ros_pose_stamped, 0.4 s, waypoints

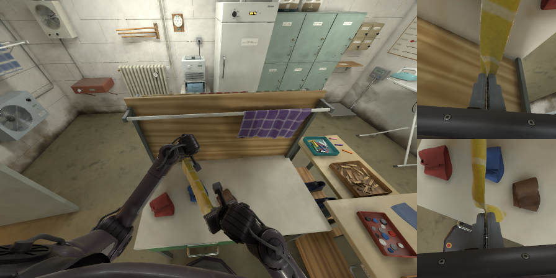R 317 17 1090, 37 29 -89, 61 -79 0, 2. L 553 201 1091, 39 31 -87, -62 79 0, 2. Base. Head 9 45. Camera 136 14 1650, 70 10 -71, 15 -99 0
right_pose: {position: {x: 0.3166, y: 0.0165, z: 1.0903}, orientation: {x: -0.918, y: -0.316, z: -0.226, w: 0.077}}
right_gripper: {position: 0.0023}
left_pose: {position: {x: 0.5527, y: 0.2014, z: 1.0905}, orientation: {x: -0.316, y: 0.913, z: 0.083, w: 0.244}}
left_gripper: {position: 0.0023}
base: {forward: 0.0000, left: 0.0000, turn_left: 0.000}
head: {pan: 0.149, tilt: 0.779}

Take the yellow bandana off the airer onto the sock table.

right_pose: {position: {x: 0.3164, y: 0.0154, z: 1.0908}, orientation: {x: -0.918, y: -0.315, z: -0.227, w: 0.078}}
right_gripper: {position: 0.0032}
left_pose: {position: {x: 0.5522, y: 0.2014, z: 1.0907}, orientation: {x: -0.316, y: 0.913, z: 0.084, w: 0.245}}
left_gripper: {position: 0.0032}
base: {forward: 0.0298, left: -0.0381, turn_left: -0.230}
